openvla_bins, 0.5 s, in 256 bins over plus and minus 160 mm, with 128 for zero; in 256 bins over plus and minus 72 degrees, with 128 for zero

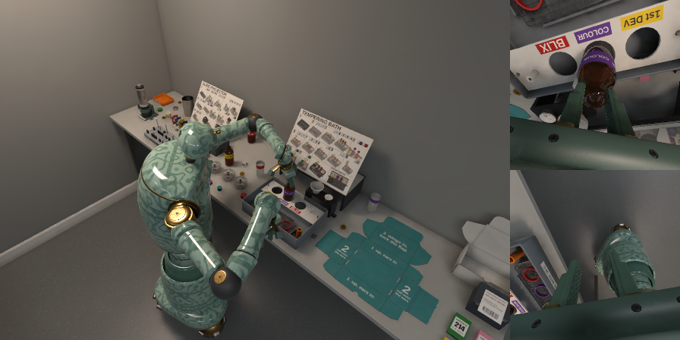R 42 272 1178, 0 75 66, -74 44 -51, 38. L 176 63 1513, 24 68 69, -28 -63 72, 27. Base. Camera 2008, 0 -76 -65

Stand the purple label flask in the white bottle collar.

128 128 128 128 128 128 87 128 148 146 128 128 128 51 128 128 128
